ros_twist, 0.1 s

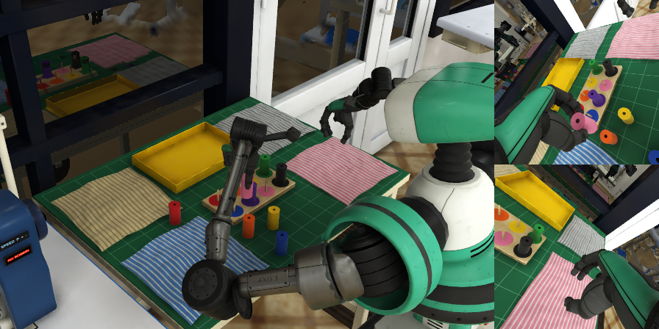R 511 -262 950, -1 0 -100, 100 1 -1, 38, tips 15 20 124, 24 73 125, 7 73 125, -10 41 66, -22 39 60. L 510 79 964, -2 -2 -100, -83 56 0, 21, tips 15 -26 124, 24 -63 125, 6 -61 125, -10 -43 56, -22 -42 51. Base. Camera -272 853 1764, 58 -58 -57, -68 -73 4

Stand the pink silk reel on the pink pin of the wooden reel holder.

right_twist: {linear: {x: 0.000, y: 0.000, z: 0.000}, angular: {x: 0.00, y: 0.00, z: 0.00}}
right_gripper: {position: 0.039}
right_thumb: {thumb_x: 0.000, thumb_y: 0.000, thumb_z: 0.000}
right_index: {index_x: 0.000, index_y: 0.000, index_z: 0.000}
right_middle: {middle_x: 0.000, middle_y: 0.000, middle_z: 0.000}
right_ring: {ring_x: 0.000, ring_y: 0.000, ring_z: 0.000}
right_little: {little_x: 0.000, little_y: 0.000, little_z: 0.000}
left_twist: {linear: {x: 0.067, y: -0.157, z: -0.021}, angular: {x: 0.06, y: 0.05, z: -0.19}}
left_gripper: {position: 0.006}
left_thumb: {thumb_x: 0.000, thumb_y: 0.000, thumb_z: 0.000}
left_index: {index_x: 0.000, index_y: 0.000, index_z: 0.000}
left_middle: {middle_x: 0.000, middle_y: 0.000, middle_z: 0.000}
left_ring: {ring_x: 0.000, ring_y: 0.000, ring_z: 0.000}
left_little: {little_x: 0.000, little_y: 0.000, little_z: 0.000}
cmd_vel: {linear: {x: 0.000, y: 0.000}, angular: {z: 0.00}}
